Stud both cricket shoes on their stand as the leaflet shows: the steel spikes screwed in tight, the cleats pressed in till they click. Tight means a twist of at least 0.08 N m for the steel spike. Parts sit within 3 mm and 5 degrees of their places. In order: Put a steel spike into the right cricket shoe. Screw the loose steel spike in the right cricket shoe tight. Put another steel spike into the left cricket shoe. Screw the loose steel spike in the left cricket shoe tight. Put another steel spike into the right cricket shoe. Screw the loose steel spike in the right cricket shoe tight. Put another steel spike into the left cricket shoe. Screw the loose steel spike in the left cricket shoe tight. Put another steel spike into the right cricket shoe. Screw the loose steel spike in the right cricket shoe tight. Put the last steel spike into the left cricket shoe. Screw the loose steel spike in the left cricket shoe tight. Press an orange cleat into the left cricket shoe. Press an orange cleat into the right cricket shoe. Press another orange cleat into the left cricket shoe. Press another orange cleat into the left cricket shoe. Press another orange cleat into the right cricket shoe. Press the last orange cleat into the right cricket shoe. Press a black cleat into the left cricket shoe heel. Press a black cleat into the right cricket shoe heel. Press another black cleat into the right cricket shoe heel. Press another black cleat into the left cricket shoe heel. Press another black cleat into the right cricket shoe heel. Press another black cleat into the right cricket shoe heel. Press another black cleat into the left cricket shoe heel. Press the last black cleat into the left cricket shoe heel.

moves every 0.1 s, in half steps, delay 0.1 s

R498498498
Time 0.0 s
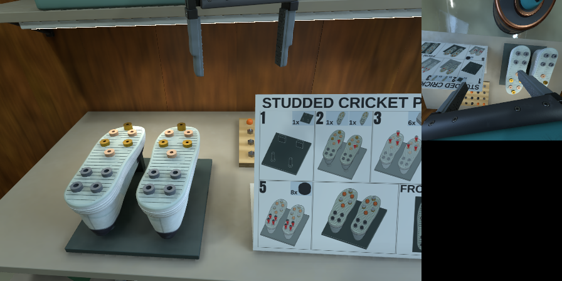C534 R509528348500600500402500479110

E498510
E494536
E489568
E484594
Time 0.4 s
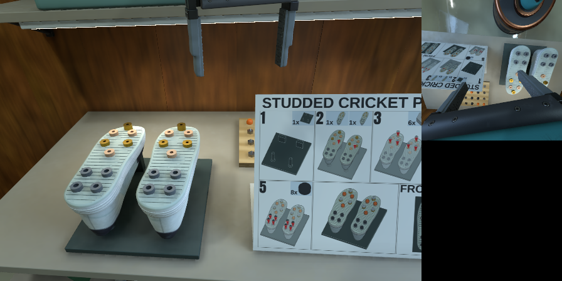C534 R509529348500600500402500479110

E483600
E486585
E491554
hold
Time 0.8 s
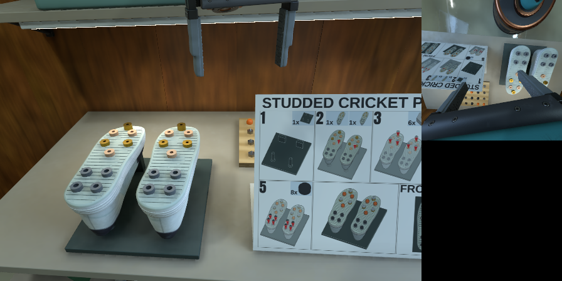C534 R509529348500600500402500479110

hold
hold
hold
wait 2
R492500500502504498460
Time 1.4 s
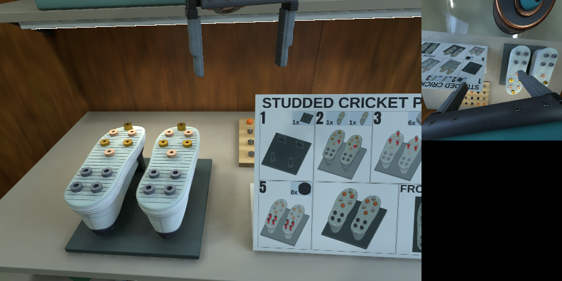C534 R509529348500600500402500479110

R485506503506508499460
R470516508512514500460
R461524513518520499460
R448532518522526500471
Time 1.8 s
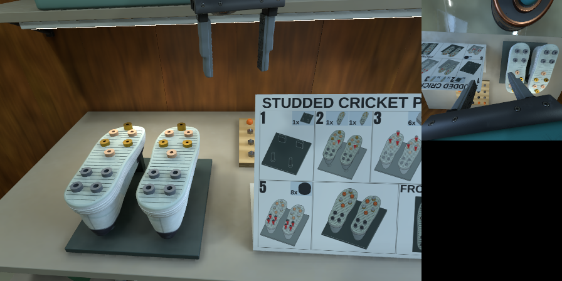C534 R507530349500600503401501484060

R439536522524530501500
R436540525526532502500
R435540526528532505500
R437538524530532505500
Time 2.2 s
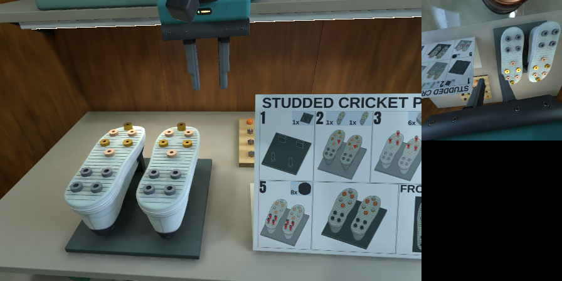C534 R496538354502598517400501503031

R438540525529532506500
R437540525529530508500
R437540524528530509500
R443536522527526510500
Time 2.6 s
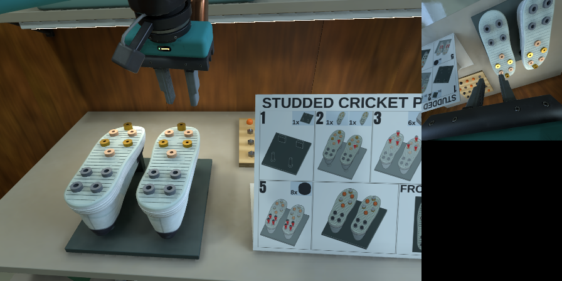C534 R486545358503595532402496521031

R449530519523522508500
R462522513517516507500
R473514508513512506500
R486506503
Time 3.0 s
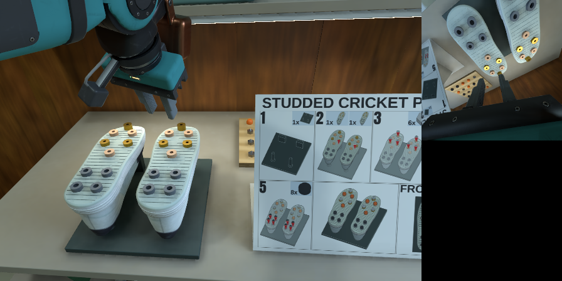C534 R475552363505588547408486536031

hold
hold
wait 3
R500496496
hold
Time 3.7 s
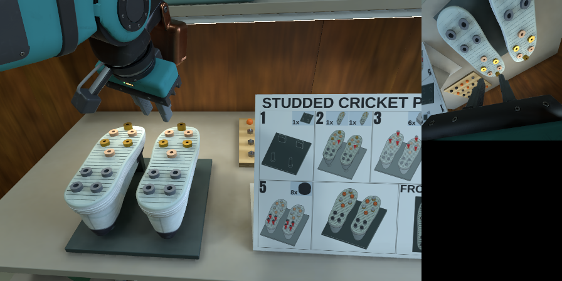C534 R473553364505587550409483538031

hold
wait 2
R498498496 B501500500
R500498494 B502499500
R498498490 B504499500
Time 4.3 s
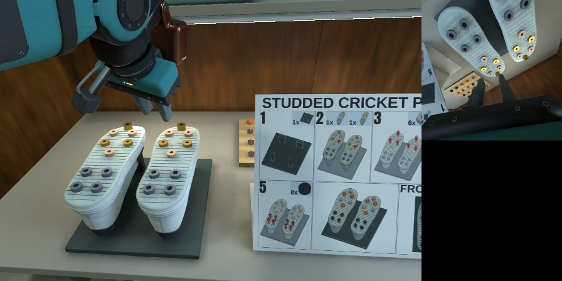C534 R473553363505587550409483538031

R500498485 B505498500
R497498482 B507498500
R500498478 B508497500
R497498477 B510497500
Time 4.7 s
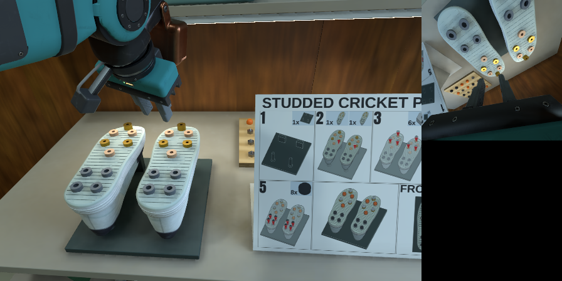C534 R473553363505587550409483538031

R499496472 B511497500
R497496471 B512496500
R497498467 B513496500
R497500467 B514496500
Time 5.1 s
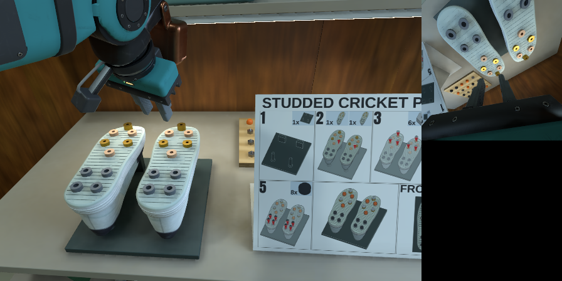C534 R473553364505587550409483538031

R496498465 B514495500
R495496463 B515495500
R497498462 B516495500
R497498462 B516495500
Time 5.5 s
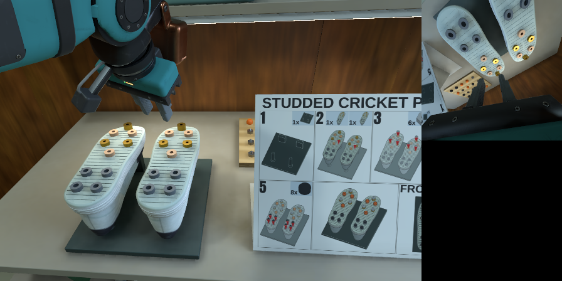C534 R473553364505587550409483538031

R496498460 B516495500
R496498460 B516495500
R497498462 B515495500
R497498462 B515495500
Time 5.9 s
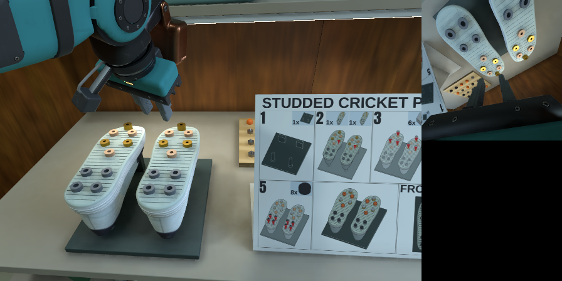C534 R473553364505587550409483538031

R498498464 B515496500
R496498465 B514496500
R497498467 B513496500
R498498468 B512496500
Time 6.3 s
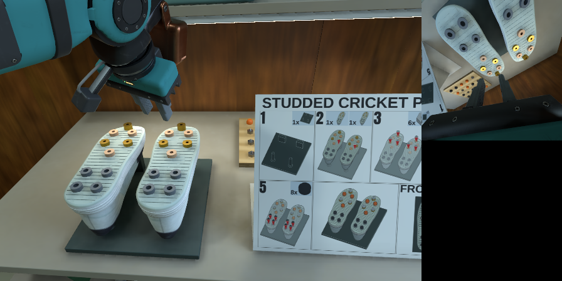C534 R473553364505587550409483538031

R499498472 B511496500
R498498475 B510497500
R500498478 B509497500
R499498481 B508498500
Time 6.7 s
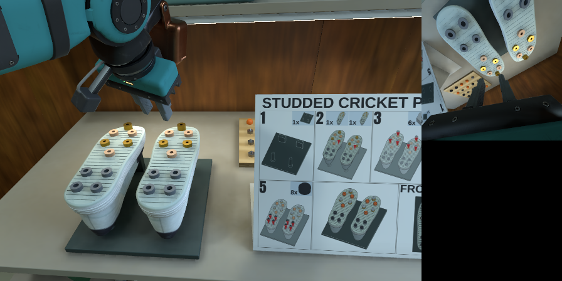C534 R473553364505587550409483538031

R500498485 B506498500
R499498487 B504499500
R501498491 B502499500
hold
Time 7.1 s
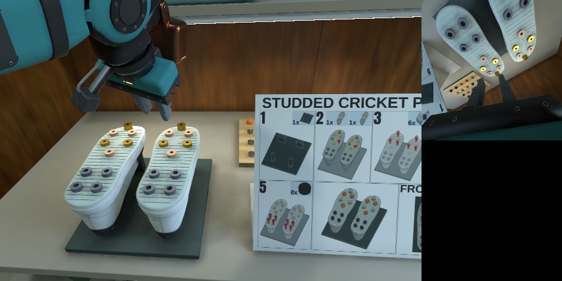C534 R473553364505587550409483538031

hold
hold
R506502504499498498500
R511508511497494497500
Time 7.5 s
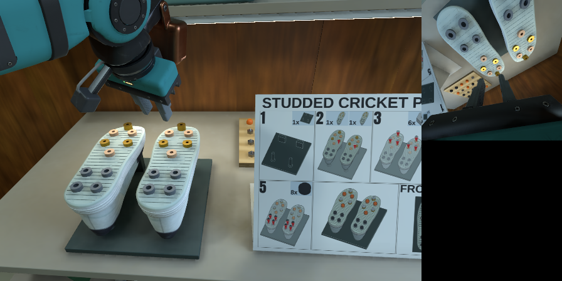C534 R473553364505587550409483538031

R523518523492486492500
R533528534487480490500
R543538546484474487500
R547542552482470485500
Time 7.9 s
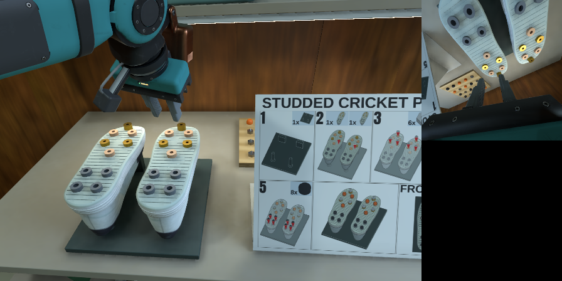C534 R478557369505589545405490530031

R549544555481466485500
R550544554480466486500
R550546554482466487500
R549544555483466488500
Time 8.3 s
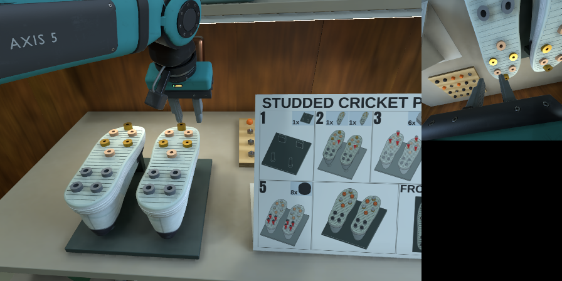C534 R487566379505594534400502509031

R547544553483466489500
R546544554482466490500
R543544553483466491500
R538546553483464492500
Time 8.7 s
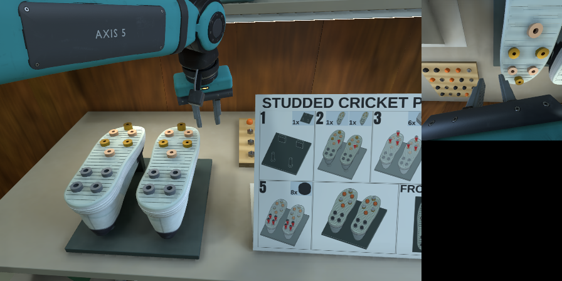C534 R496575390505597524401509485031

R536548549483464493500
R534550546483464494500
R535552541485464495500
R537552536487462495500
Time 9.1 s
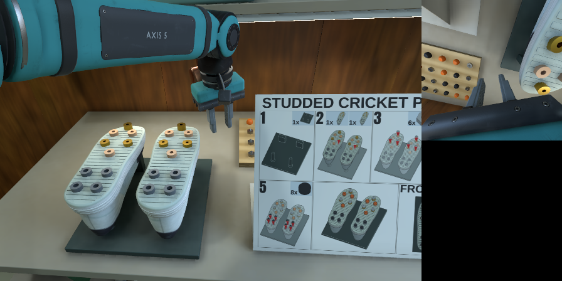C534 R503584400504599514409510461031

R542554528488462497500
R547552522489462499500
R551548514490462501500
R553544509489462502500
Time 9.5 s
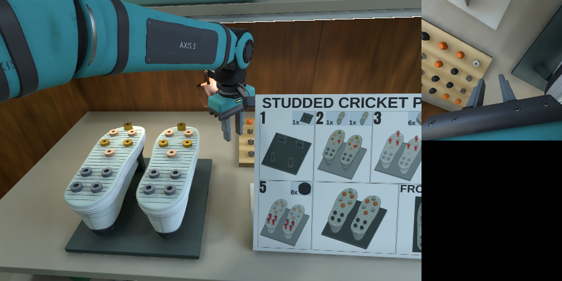C534 R512595406503600506422507438031

R550540503490464502500
R545534499492470503500
R534524496496478504500
R523514496498484501500
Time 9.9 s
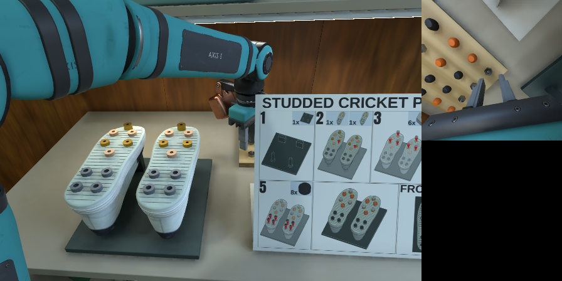C534 R521603407500600501437501422031

hold
hold
hold
R499498498
hold
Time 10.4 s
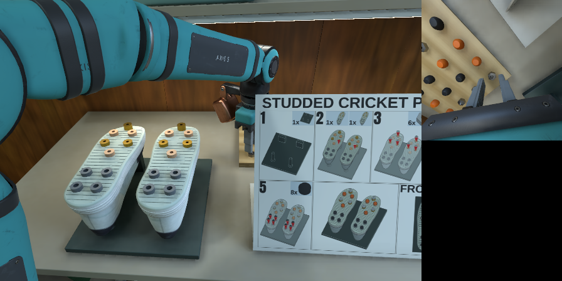C534 R524605406500600500442500419031

R499504498
R498512497498500501500
R498518497498498501500
R499520498
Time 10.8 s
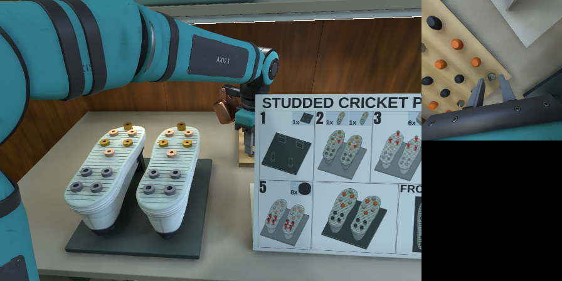C534 R524606406500600500442500419031

R499518498
R497514500
R499508498
hold
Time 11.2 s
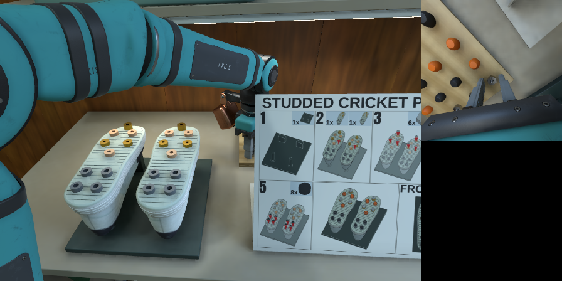C534 R523610406499600500442499418031

R499500498
R498498497500500500481
hold
hold
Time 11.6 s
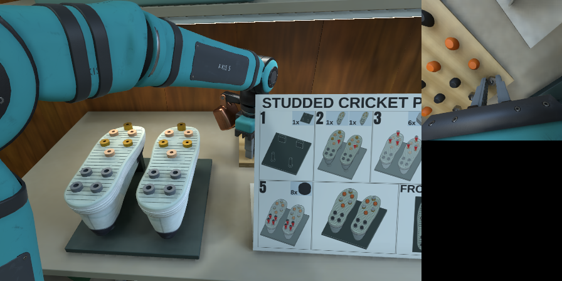C534 R523611406499600500442499418018

R499498498
R499496498
R499484498502500499493
R499472498502500499504
R499474498
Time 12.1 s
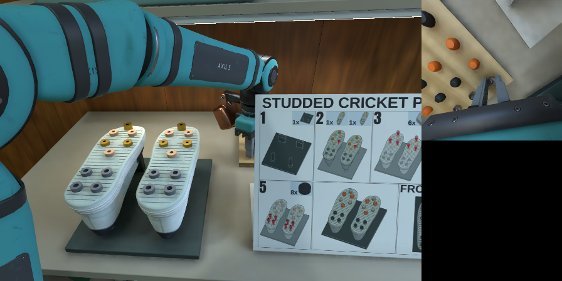C534 R524609406500600500442500418018

hold
hold
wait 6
R497496500
hold
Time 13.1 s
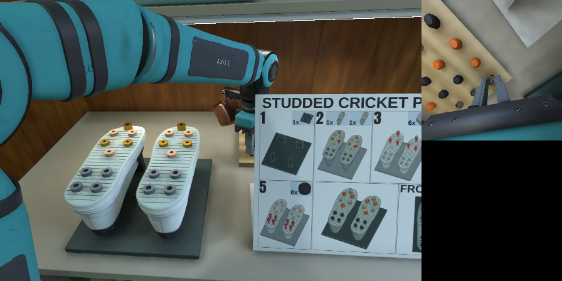C534 R524607406500600500442500418018

hold
hold
R491488494500498500500
R480478489500494500500
R463460482502490499500
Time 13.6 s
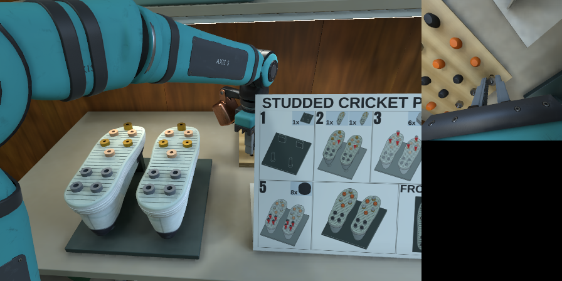C534 R523607406500600500442500418018

R448444477503486501500
R432428473503480501500
R423418470503478501500
R417414472502476499500
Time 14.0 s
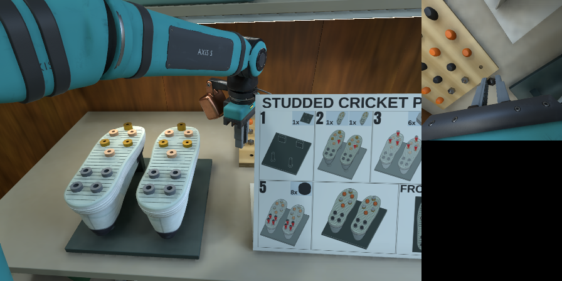C534 R514597403500600501450501413018

R414412477498476501500
R410416483496474502500
R407422485494476502500
R401434480496476501500
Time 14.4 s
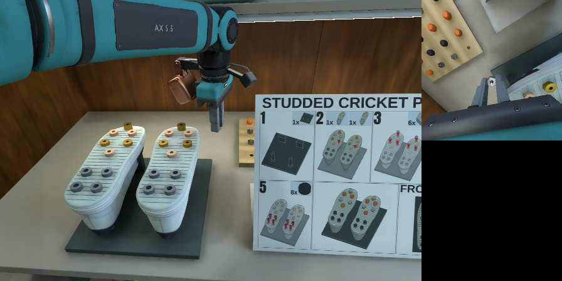C534 R498581399500600501465501406018

R394448472496476501500
R388464465498476501500
R384476464499476502500
R382486462500476502500
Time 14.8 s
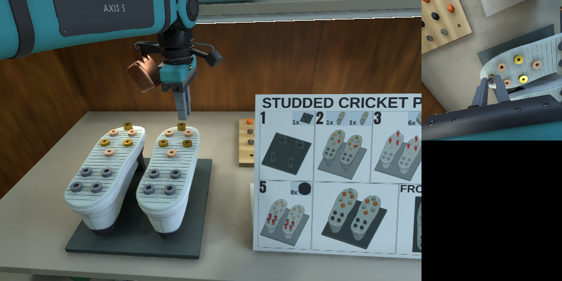C534 R478571394500600499480499402018

R383494462500476502500
R383498461502478502500
R385502463500478502500
R397506466500480502500
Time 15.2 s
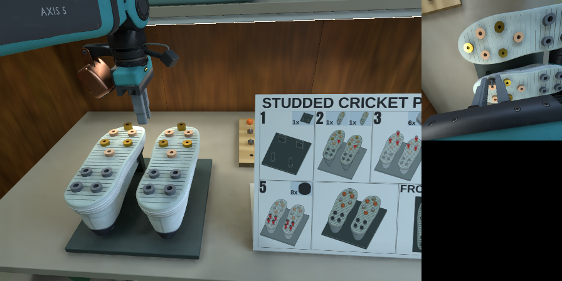C534 R456570387501600499496499400018

R410508472500482500500
R433510478500488502500
R455508485500492502500
R477506492
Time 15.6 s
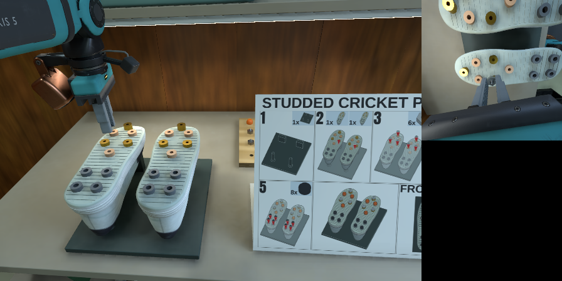C534 R439571382501600500508499400018

hold
R498498498
hold
hold
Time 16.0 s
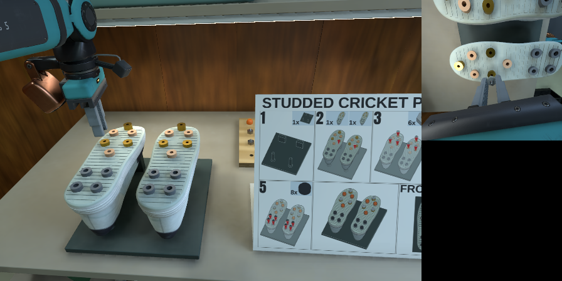C534 R436572381500600499509499400018

R500504498
R500512498502500500500
R500516498
R500514498
R500512498
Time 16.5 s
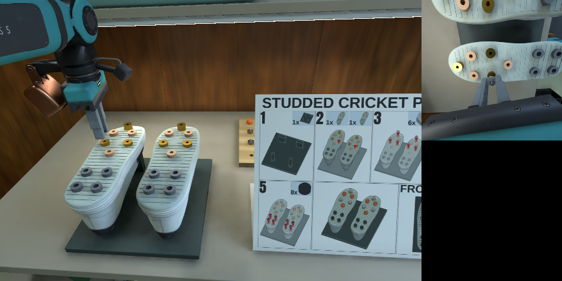C534 R436574381500600500509500400018

R500510498
R500508498
R500506498
hold
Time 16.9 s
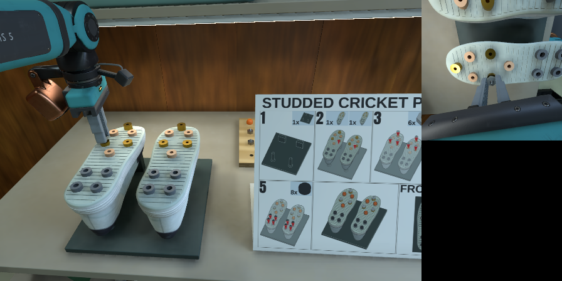C534 R436577381500600500509500400018

hold
R500500498500546500500
R500500498500592500500
R500500498500620500500
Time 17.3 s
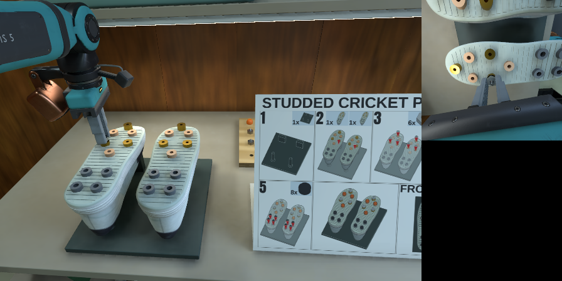C534 R436577381500600500501500400018

R500500498500624500500
R499500498500624500500
R499500498500624500500
R500500497500624500500
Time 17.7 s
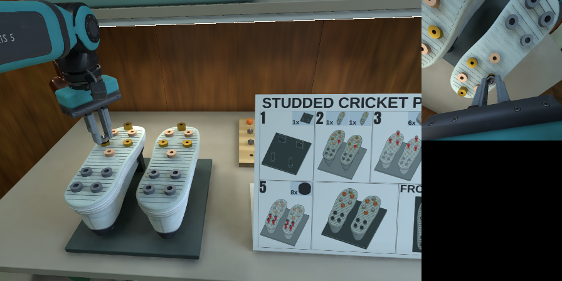C534 R436577381500600500429500430018

R499500497500626500500
R499500497500626500500
R498500498500626500500
R498500498500626500500
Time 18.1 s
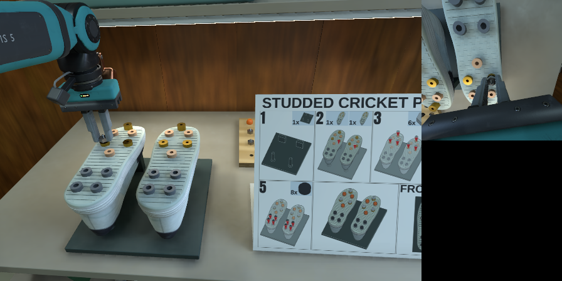C534 R436577381500600500400500504018

R500500498500626500500
R499500498500624500500
R499500498500624500500
R498500499500624500500
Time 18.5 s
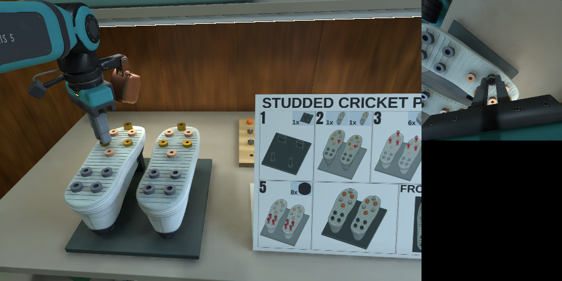C534 R436577381500600500435500576018

R499500497499626502500
R499498498499626502500
R498498498500626500500
R498498498500624500500
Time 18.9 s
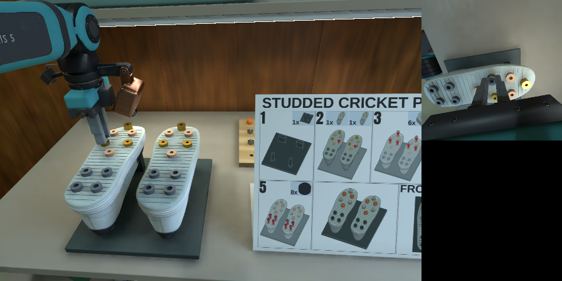C534 R436577381500600500512500599018

R497498499500624500500
R499498498501624502500
R499498499501618501500
R498498499500578500500
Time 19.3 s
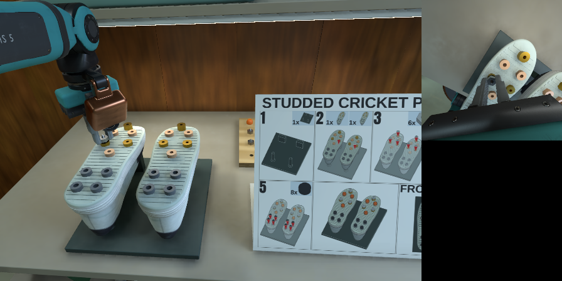C534 R436577381500600500581500558018

R498498499499536502500
hold
hold
hold
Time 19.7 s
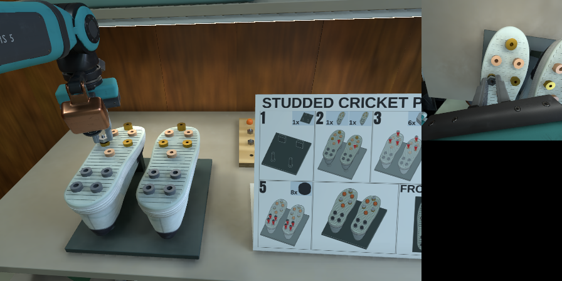C534 R436577381500600500597500526018

R499498498500454500510
R499498498500408500509
R498498499500380500500
R500498500502378501500
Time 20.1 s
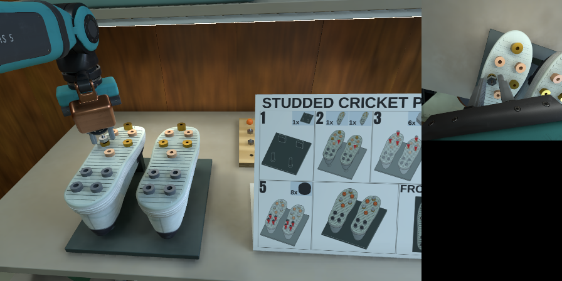C534 R436577381500600500586500551027

R500498497501378501500
R500498497500380500500
R501498497500380500500
R500498498500380500500
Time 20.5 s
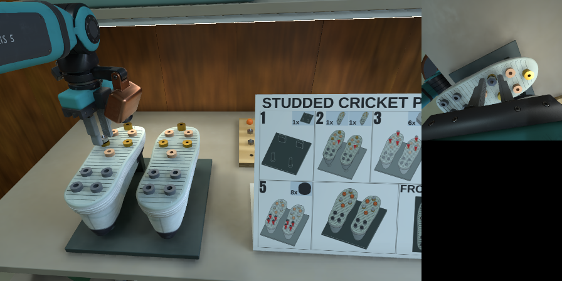C534 R436577381500600500523500597027

R500498498500378500500
R500498498502378500500
R501498498502378501500
R499498497500380500500
